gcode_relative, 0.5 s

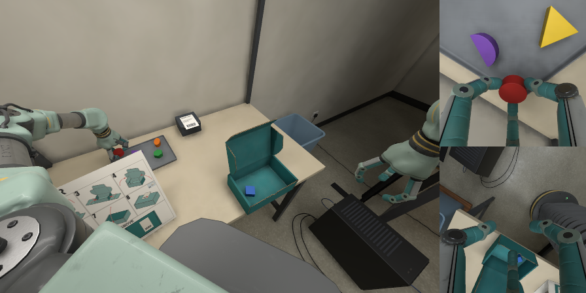R 508 -261 262, 0 0 -100, -86 51 0, 60, tips 0 -38 147, 33 19 147, -33 19 147. L 381 718 60, 11 17 -98, -81 -55 -19, 39, tips 0 28 145, 24 -13 145, -24 -14 145. Base. Camera 100 37 677, 62 29 -73, 42 -91 0

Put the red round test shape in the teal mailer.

T1 G91 G1 X-0.5 Y-0.4 Z0.1 A0.0 B0.0 C0.0 S60.1
T2 G91 G1 X7.0 Y-79.2 Z84.9 A-0.2 B0.6 C-8.6 S24.3
